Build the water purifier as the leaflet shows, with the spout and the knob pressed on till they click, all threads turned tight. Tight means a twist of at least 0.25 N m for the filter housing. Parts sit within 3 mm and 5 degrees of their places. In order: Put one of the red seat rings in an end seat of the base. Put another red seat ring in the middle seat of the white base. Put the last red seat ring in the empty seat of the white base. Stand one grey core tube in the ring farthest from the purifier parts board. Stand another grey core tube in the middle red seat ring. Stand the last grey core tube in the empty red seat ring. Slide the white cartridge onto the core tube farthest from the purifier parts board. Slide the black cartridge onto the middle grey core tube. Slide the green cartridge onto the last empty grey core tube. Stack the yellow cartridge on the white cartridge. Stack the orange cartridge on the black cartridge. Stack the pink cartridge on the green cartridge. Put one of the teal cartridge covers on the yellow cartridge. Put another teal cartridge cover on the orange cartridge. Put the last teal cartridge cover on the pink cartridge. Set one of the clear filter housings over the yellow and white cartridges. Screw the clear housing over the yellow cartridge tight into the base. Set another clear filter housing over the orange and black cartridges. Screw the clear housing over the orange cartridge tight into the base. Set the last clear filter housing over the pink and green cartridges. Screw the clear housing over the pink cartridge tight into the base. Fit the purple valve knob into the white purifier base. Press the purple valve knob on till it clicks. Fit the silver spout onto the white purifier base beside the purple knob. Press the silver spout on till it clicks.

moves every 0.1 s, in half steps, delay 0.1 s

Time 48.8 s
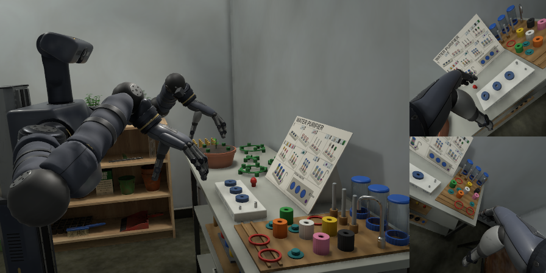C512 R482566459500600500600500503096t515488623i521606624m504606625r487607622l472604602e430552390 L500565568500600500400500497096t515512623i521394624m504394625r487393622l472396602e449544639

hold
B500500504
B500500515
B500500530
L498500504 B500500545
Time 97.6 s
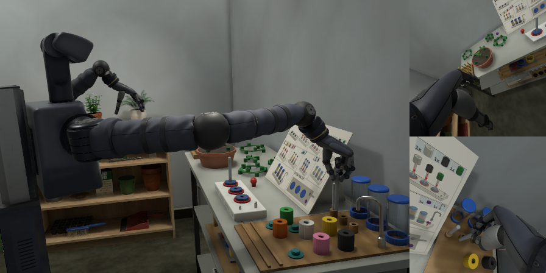C512 R594588506500600500600500491001t515537624i524550625m506557625r490540560l479540554e502540462 L413548655500600500407500463096t515512623i521394624m504394625r487393622l472396602e323543651

R412498573r500501497l500501498
R412498576
R414498575
R414496575r500501499l500501499
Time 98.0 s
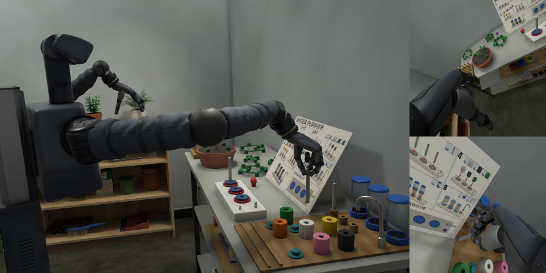C512 R575587521501600500600499491001t515537624i524550625m506557625r490541557l478541552e501538459 L413548655500600500407500463096t515512623i521394624m504394625r487393622l472396602e324544651

R412496573e507490526
R414496575e507484532
R414498575
R412498573
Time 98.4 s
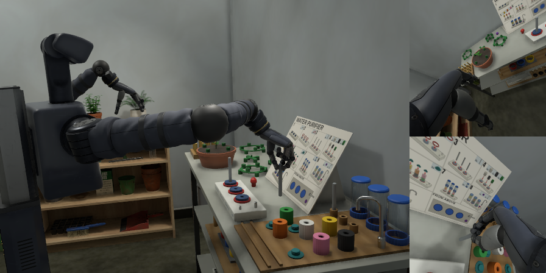C512 R557587537501600500600499491001t515537624i524550625m506557625r490542556l478542551e502535463 L413548655500600500407500463096t515512623i521394624m504394625r487393622l472396602e323544651

R412498573
R415498573e507488558
R426498564e504486558
R441496551e501490550
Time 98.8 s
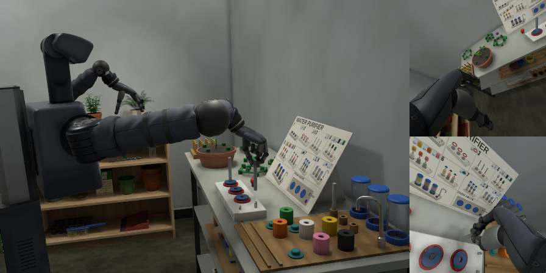C512 R538586552501600500600499491001t515537624i524550625m506557625r490542556l478542551e503534474 L413548655500600500407500463096t515512623i521394624m504394625r487393622l472396602e323544651

R466498528
hold
hold
hold
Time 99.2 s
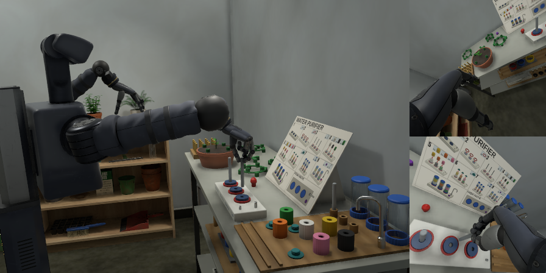C512 R530586559501600500600499491001t515537624i524550625m506557625r490542556l478542551e504532480 L413548655500600500407500463096t515512623i521394624m504394625r487393622l472396602e323544651

R485502513
R472504525497500500500
R469508528496500498500
R476510521497500497500
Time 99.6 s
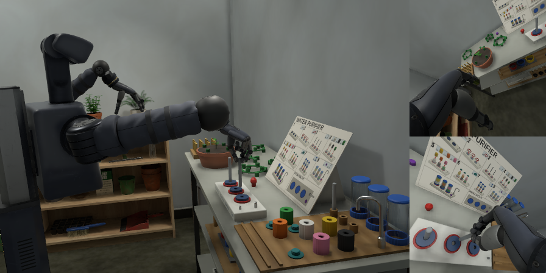C512 R527586562500600500600500491001t515537624i524550625m506557625r490542556l478542551e504533483 L413548655500600500407500463096t515512623i521394624m504394625r487393622l472396602e323544651

R487512512
R494510503
R499508499
R500510500
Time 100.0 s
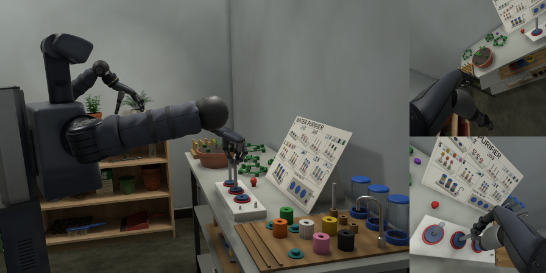C512 R524588565502600498600498491001t515537624i524550625m506557625r490542556l478542551e504533487 L413548655500600500407500463096t515512623i521394624m504394625r487393622l472396602e323544651

R500516500
R500518500
R501512499
Ri499498499m499492496r499501499
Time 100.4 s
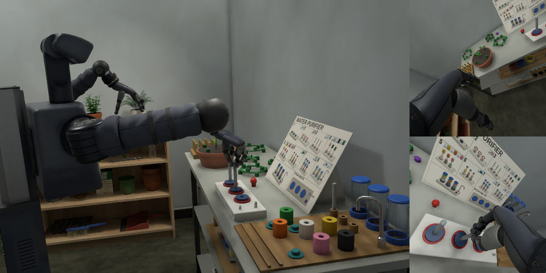C512 R524591565502600498600498491001t515537624i524550625m506557625r490542556l478542551e504535487 L413548655500600500407500463096t515512623i521394624m504394625r487393622l472396602e323544651

R500500500
hold
Rt500508497m500494497
Rt500502499i500499500m500498499
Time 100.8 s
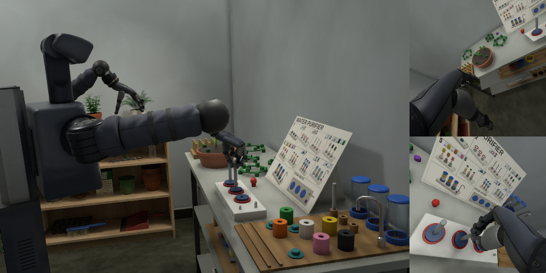C512 R524592565502600498600498491001t515537624i524550625m505556625r489543556l478542551e504535487 L413548655500600500407500463096t515512623i521394624m504394625r487393622l472396602e323544651

R500500500500498500500t500499500i500501500m500501500
Rt500498500i500502500m500502500
R500498500500502500500t500497500i500504500m500503500
R500496500t500496500i500505500m500504500
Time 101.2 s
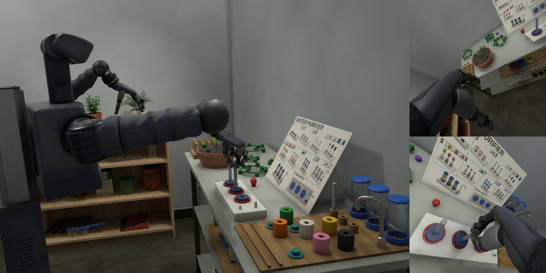C512 R524592565502600498600498492004t515536624i524551625m506558625r489543556l478542551e504535487 L413548655500600500407500463096t515512623i521394624m504394625r487393622l472396602e323544651

R500490500t500488500i500518500m500512500r500498504l501498503
R501470499t500489500i500518500m501512500r500499504l500499503e497480497
R506450495r501498507l500499504e496472493
R521444484e495472480
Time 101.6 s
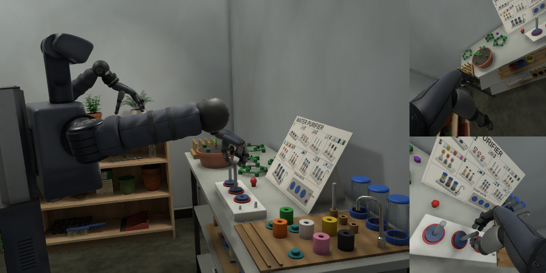C512 R524589565501600498600498491027t515526624i524566625m506568625r490541559l478541553e504534487 L413548655500600500407500463096t515512623i521394624m504394625r487393622l472396602e323544651

R538452471r500500504l501498504
R563472457r500500502
R580492445r500500502l501499503
R587502438r500500502
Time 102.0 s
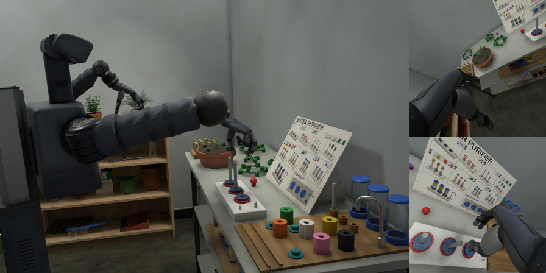C512 R532579559502600498600498491035t515522624i524572625m507572625r490541564l478539558e503530481 L412548655500600500407500463096t515512623i521394624m504394625r487393622l472396602e323544651

R589502437e497506452
R590500438501500501500r500500501l500500501e497506460
R588500440e496508466
R587502438e497510473
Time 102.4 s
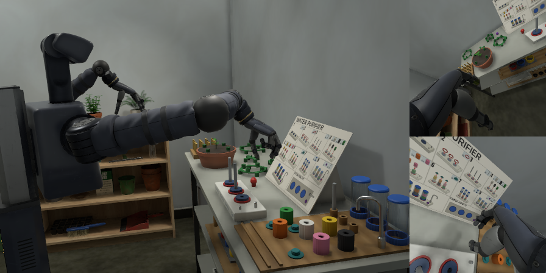C512 R551580546501600499600499491035t515522624i524572625m507572625r490541566l479539559e503532471 L413548655500600500407500463096t515512623i521394624m504394625r487393622l472396602e323544651

R589502437e497512476
R590502438e498508486
R588502440501500499500
R587504441
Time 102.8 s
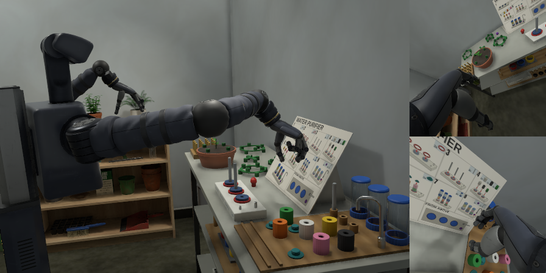C512 R570580533500600499600500491035t515522624i524572625m507572625r490540566l479539560e502534467 L413548655500600500407500463096t515512623i521394624m504394625r487393622l472396602e323544651

R587510441
R585520442
R580532445
R558542459
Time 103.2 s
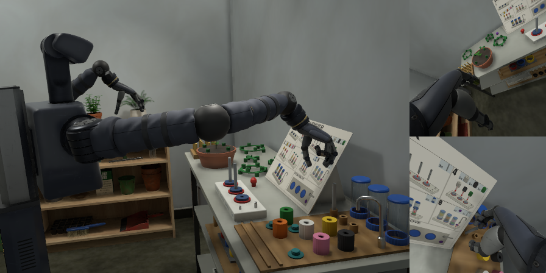C512 R588582520500600500600500491035t515522624i524572625m507572625r490540566l479539560e503537469 L413548655500600500407500463096t515512623i521394624m504394625r487393622l472396602e323544651

R534544478
R513528494501500499500
R504510499
hold
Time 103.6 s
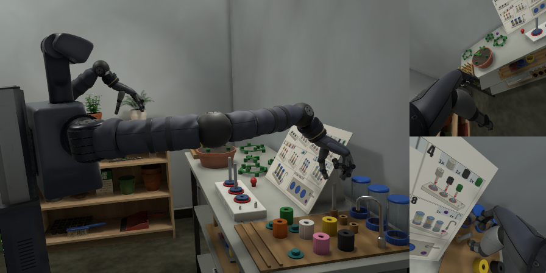C512 R597591514500600500600500491035t515522624i524572625m507572625r490540566l479539560e504542473 L413548655500600500407500463096t515512623i521394624m504394625r487393622l472396602e323544651

hold
R499502501t500503500i500496500m500496500
R497506503t500504500m500495500
R497516500i500496500m500495500
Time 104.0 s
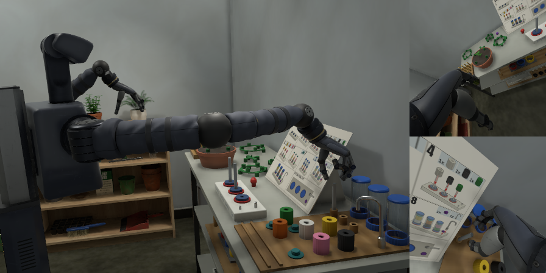C512 R597591515500600500600500491034t515523624i524571625m507571625r490540566l479539560e504542473 L413548655500600500407500463096t515512623i521394624m504394625r487393622l472396602e323544651

R497524500t500503500i500496500m500495500
R500526500t500503500i500496500m500495500e501506501
R501524501i500496500m500495500e501504504
R500518500t500503500i500495500m500495500
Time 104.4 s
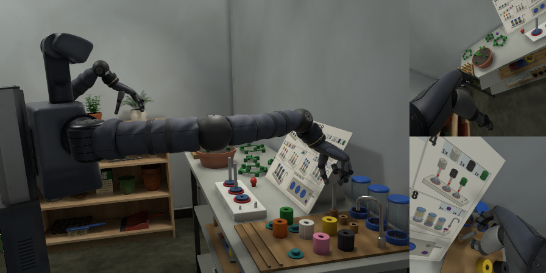C512 R597595515500600500600500491023t515527624i524566625m507565625r490540566l479539560e504544473 L413548655500600500407500463096t515512623i521394624m504394625r487393622l472396602e323544651

R500512500t500503500i500496500m500495500
R500506500t500503500i500495500m500495500
Rt500503500i500495500m500495500
Rt500504500i500495500m500495500
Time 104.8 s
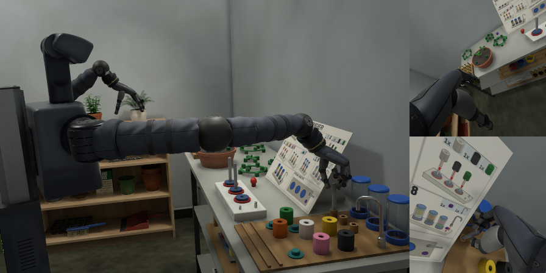C512 R597598515500600500600500491015t515530624i524561625m507559625r490540566l479539560e504545473 L413548655500600500407500463096t515512623i521394624m504394625r487393622l472396602e323544651

Ri500495500m500495500
Rt500504500i500495500m500495500
Rt500499500i500495500m500499500
R499496499t500503499i499499499m499498498
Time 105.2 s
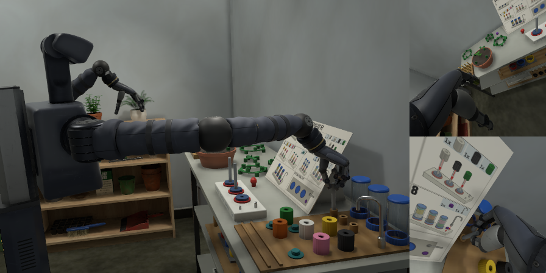C512 R597598515500600500600500491006t515533624i524555626m507554626r490540566l479539560e504545473 L413548655500600500407500463096t515512623i521394624m504394625r487393622l472396602e323544651

R499490499t500508497i499498498m499496497r500500498l500500498
R500480500r500500497l501500497
R500468500m500497499
R499460501t500506499i499497499r500500497l501501497
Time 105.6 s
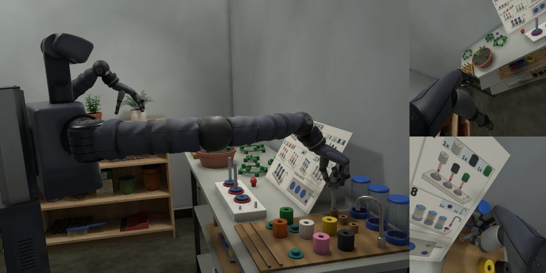C512 R597596515500600500600500491004t515534624i524554625m506553625r490540564l479539558e504544472 L413548655500600500407500463096t515512623i521394624m504394625r487393622l472396602e323544651

R499454501m500496499r500500497
R493446504l500500498
R480444507m500496498r500500497l500500498
R454450517e492470467
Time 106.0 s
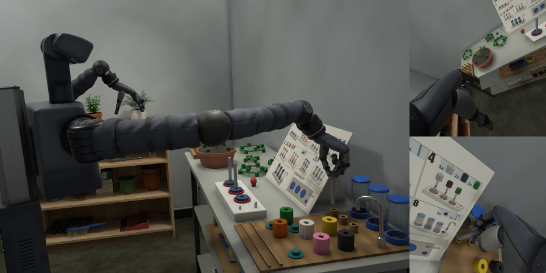C512 R596587515500600500600500491004t515534624i524554625m506553626r490540561l479540555e504540472 L413548655500600500407500463096t515512623i521394624m504394625r487393622l472396602e323544651

R428462530r500501497l500501498e490472456
R409480536t500507498l500501498e488478454
R399498540t500509497i499496499
R394512541t500510497m499495498r499501498l500501499
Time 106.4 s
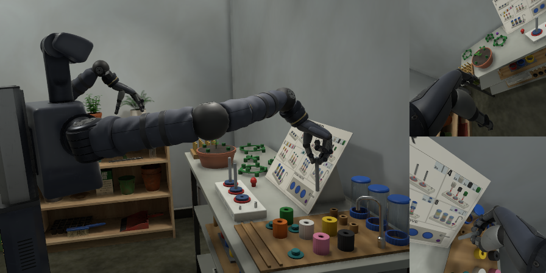C512 R583578521501600500600499491004t515534624i524554625m506553625r490541558l479541553e502535464 L413548655500600500407500463096t515512623i521394624m504394625r487393622l472396602e323544651

R396516542500500503500i499495498m499495497l500501499
R396518542
R396520542r500501499
R396520542e500494503
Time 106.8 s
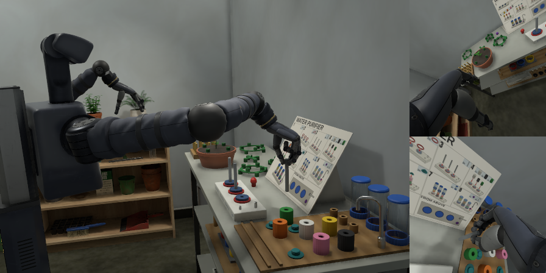C512 R561581529501600500600499491003t515535624i524554625m506553625r490542556l478542551e500535458 L413548655500600500407500463096t515512623i521394624m504394625r487393622l472396602e323544651

R399520540
R410516537
R428514530
R458510516
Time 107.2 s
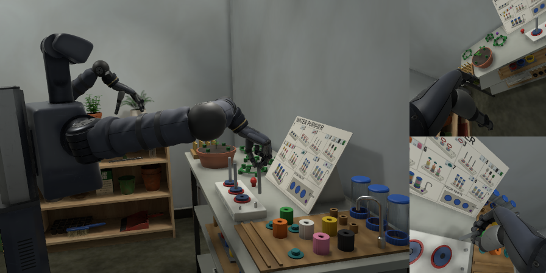C512 R540585537501600500600499491003t515535624i524554625m506552625r490542556l478542551e500534459 L413548655500600500407500463096t515512623i521394624m504394625r487393622l472396602e323544651

Rt499506498i499497499m500497499r500501500
hold
hold
R485500511499500501500
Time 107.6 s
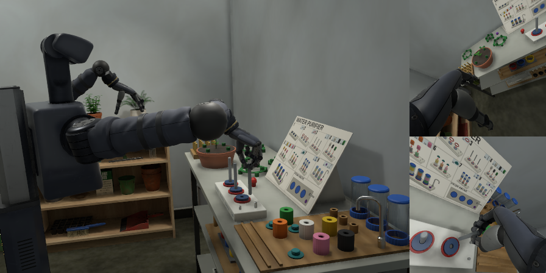C512 R534586539500600500600500491004t515535624i524554625m506553625r490543556l478542551e501535461 L413548655500600500407500463096t515512623i521394624m504394625r487393622l472396602e323544651

R469502520
R466506519497500500500
R475510514
R485512508
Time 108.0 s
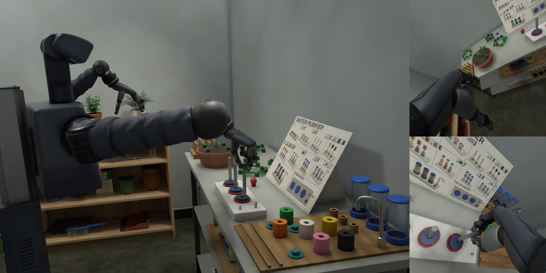C512 R530587542500600499600500491004t515535624i523554625m506553625r490543556l478542551e502534464 L413548655500600500407500463096t515512623i521394624m504394625r487393622l472396602e323544651

R496510501
R500510500
R500512500e500498500
R500516500
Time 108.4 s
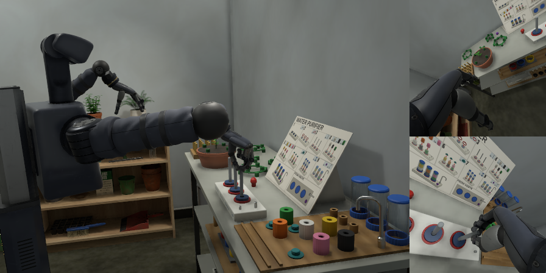C512 R528589543500600498600500491004t515535624i523554625m506553625r490543556l478542551e502535465 L413548655500600500407500463096t515512623i521394624m504394625r487393622l472396602e323544651

R500518500
hold
R500504500
hold
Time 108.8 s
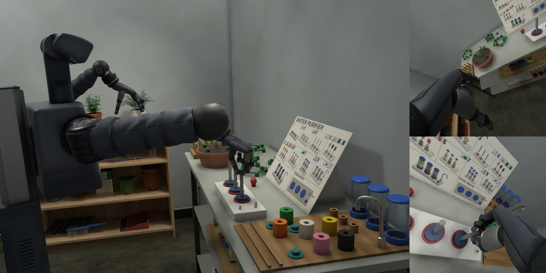C512 R528592543499600498600500491004t515535624i523554625m506553625r490543556l478542551e502536465 L413548655500600500407500463096t515512623i521394624m504394625r487393622l472396602e323544651

hold
Rt500503499i500498499m500498499
R500500500500498500500t500501500i500499500m500499500
Rt500499500i500502500m500502500
R499498499500502500500t500497500i500503500m500503500
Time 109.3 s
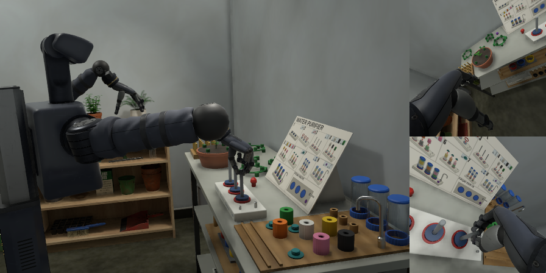C512 R528592543500600498600500491004t515534624i524554625m506553625r490543556l478542551e502536465 L413548655500600500407500463096t515512623i521394624m504394625r487393622l472396602e323544651

R499494499t500496500i500504500m500504500
R504492496t500492500i500510500m500512500r500499502l500499501
R517488477500506500500t500485500i500518500m500519500r500500504l500500503
R531486451500512500500t500478500i500524500m500525500r500499504l501498504
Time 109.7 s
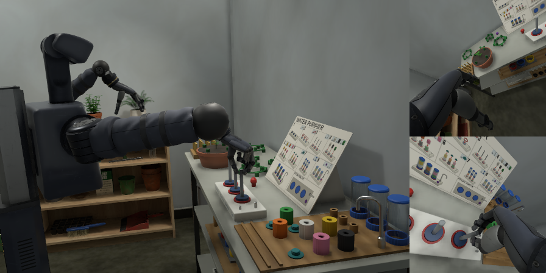C512 R528591543500600498600500491014t515530624i524559625m506559625r490543556l478542551e502535465 L413548655500600500407500463096t515512623i521394624m504394625r487393622l472396602e323544651

R545498427500514500500t500481500i500521500m500520500r500497504l501498506
R556516415500514500500t500489500r500497504e481508437
R559528410500516500500r500499504l500499504
R557530411501516499500r500501503
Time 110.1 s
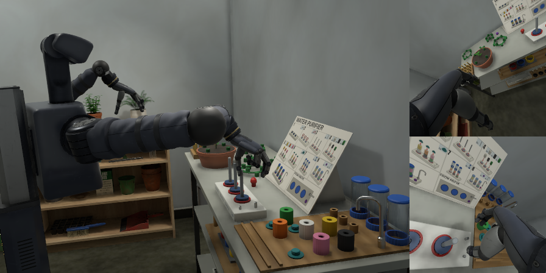C512 R537591530499600498598500481061t514508624i524585625m506584625r490540562l479539557e499537455 L413548655500600500407500463096t515512623i521394624m504394625r487393622l472396602e323544651

R556532412501516499500r500500502
R559530413501516499500r500500502
R559530413500516500500e482514465
R556532412500516500500m501501500e482508468
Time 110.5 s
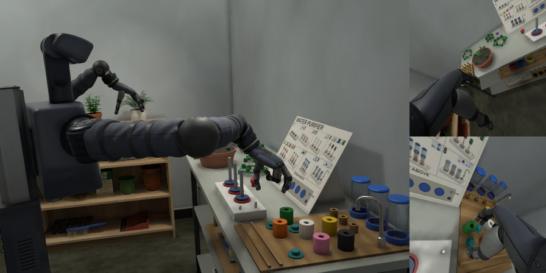C512 R549598511500600500595500470063t514507624i524586625m506585625r490540565l478539559e495541444 L413548655500600500407500463096t515512623i521394624m504394625r487393622l472396602e323544651

R556532412500516500500
R554530414500518497500
R548528425500516497500
R540522440500512500500
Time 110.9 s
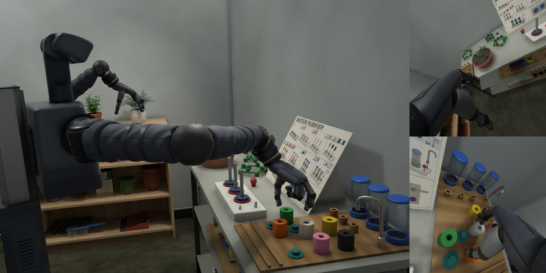C512 R561604492499600500591500458064t514507624i524586625m507586625r490540566l478539559e491544438 L413548655500600500407500463096t515512623i521394624m504394625r487393622l472396602e323544651

R523512466500506500500
hold
hold
hold
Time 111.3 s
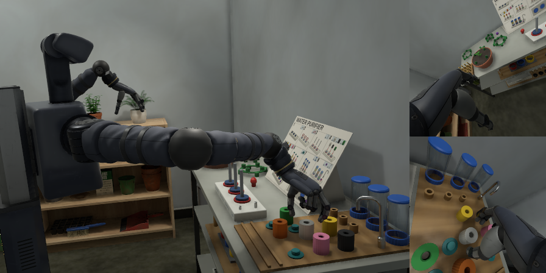C512 R567607484500600500588501453064t514507624i524586625m507586625r490540566l478539559e491545436 L413548655500600500407500463096t515512623i521394624m504394625r487393622l472396602e323544651

R500514500t501505500i500495500m500496500
R501528499t501506500i500494500m500495500
R501532499m500495500
R501526501t500505500i500495500m500495500
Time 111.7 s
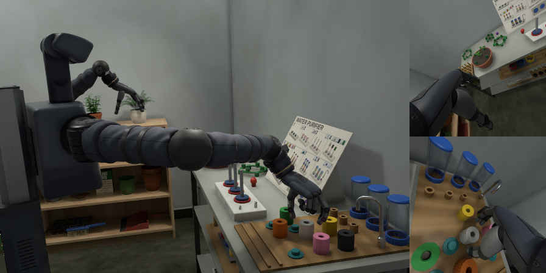C512 R567610484500600500588500453057t515511624i524582625m507583625r490540566l478539559e491546437 L413548655500600500407500463096t515512623i521394624m504394625r487393622l472396602e323544651

R499518501t500504500i500495500m500495500
R500512500t500504500i500495500m500495500
R500506500t500504500i500495500m500495500
Rt500504500i500495500m500495500
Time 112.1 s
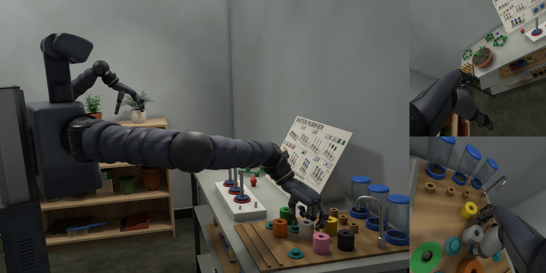C512 R567614484500600500588500453046t515516624i524576625m507577625r490540566l478539559e491547437 L413548655500600500407500463096t515512623i521394624m504394625r487393622l472396602e323544651

Rt500504500i500496500m500495500
Rt500504500i500496500m500495500
Rt500504500i500496500m500495500
Rt500499500i500496500m500499500
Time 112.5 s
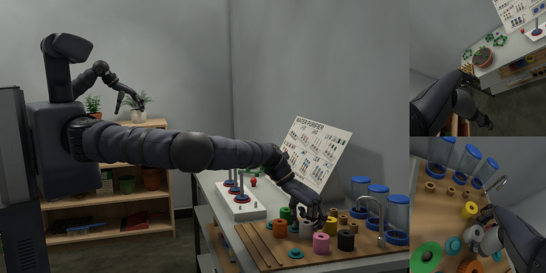C512 R567615484500600500588500453036t515520624i524571625m507571626r490540566l478539559e491547437 L413548655500600500407500463096t515512623i521394624m504394625r487393622l472396602e323544651

R500496500t500503500i500499500m500498499
R499488501t500509498i499498499m500496498r500500498l500501499
R495468510t501516497i499496499m499494498r500500497l501500497e497484500
R489450523500498500500i499494499m499494498l501501497
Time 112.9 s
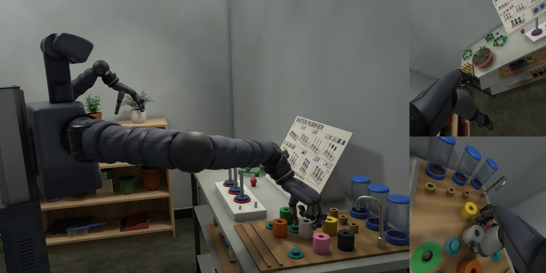C512 R567613484500600500588500453034t515521624i524570625m507570625r490540565l478539559e491547437 L413548655500600500407500463096t515512623i521394624m504394625r487393622l472396602e323544651

R477440550500494500500t501514497i499493499m500492498r500500497
R468440572500490500500i499492498m500492498r500500497l501501498
R461448588500488500500l500500498
R458456594500490500500r500500497l500500498e521480538
